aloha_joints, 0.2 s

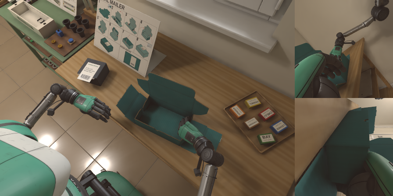R joints 31 30 -21 92 82 -59 -110, 585 -113 21, 69 28 -67, -28 95 10, 0, tips 15 41 124, 20 53 125, 4 54 125, -13 55 122, -28 57 109. L joints -13 33 21 123 107 -79 -70, 352 202 74, 16 -55 -82, -20 80 -57, 63, tips 15 -8 124, 21 -85 125, 4 -86 125, -13 -86 122, -28 -89 109. Torso joints 204. Base. Camera 257 -258 870, 33 39 -86, 66 -75 -9
[-0.225, 0.583, 0.373, 2.143, 1.866, -1.378, -1.230, 0.65, 0.015, -0.008, 0.124, 0.021, -0.085, 0.125, 0.004, -0.086, 0.125, -0.013, -0.086, 0.122, -0.028, -0.089, 0.109, 0.547, 0.530, -0.370, 1.612, 1.431, -1.030, -1.920, 0.00, 0.015, 0.041, 0.124, 0.020, 0.053, 0.125, 0.004, 0.054, 0.125, -0.013, 0.055, 0.122, -0.028, 0.057, 0.109, 0.204, 0.000, 0.000, 0.000]

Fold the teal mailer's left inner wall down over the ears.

[-0.062, 0.644, 0.329, 1.961, 1.917, -1.431, -1.256, 0.66, 0.015, -0.007, 0.125, 0.021, -0.086, 0.126, 0.004, -0.086, 0.125, -0.013, -0.086, 0.122, -0.028, -0.089, 0.109, 0.543, 0.528, -0.369, 1.608, 1.432, -1.026, -1.929, 0.00, 0.019, 0.059, 0.117, 0.020, 0.043, 0.120, 0.005, 0.047, 0.121, -0.012, 0.053, 0.121, -0.028, 0.056, 0.108, 0.204, 0.000, 0.000, 0.000]
